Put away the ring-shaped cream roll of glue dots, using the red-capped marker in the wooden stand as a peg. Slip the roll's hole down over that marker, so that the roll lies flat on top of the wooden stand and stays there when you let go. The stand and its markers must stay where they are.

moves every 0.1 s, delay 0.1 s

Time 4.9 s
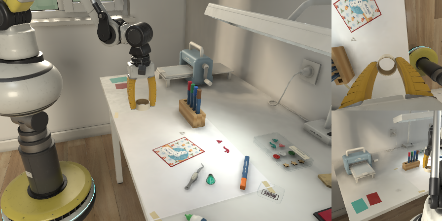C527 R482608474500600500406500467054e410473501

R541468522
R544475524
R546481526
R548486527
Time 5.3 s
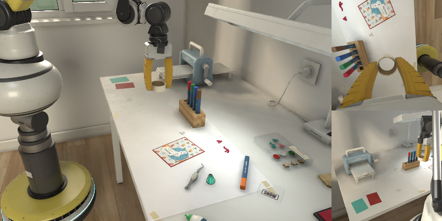C527 R498596483499600500406499467053e413474507

R549491527
R546495525501500499500
R537498520
R528500515
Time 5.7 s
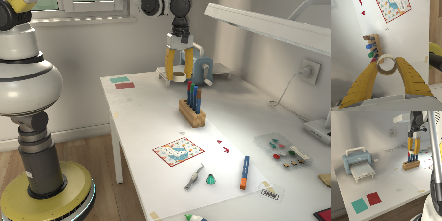C527 R517592494499600500406499467053e422483511

R517501510
R509501505
R503501502
R501500500
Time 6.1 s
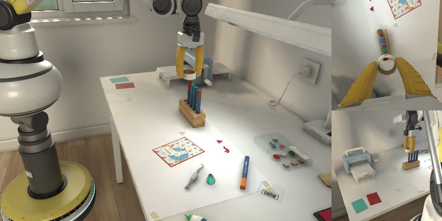C527 R523592497500600500406500467053e424486512

hold
hold
R500504501
R500509502
R500515501
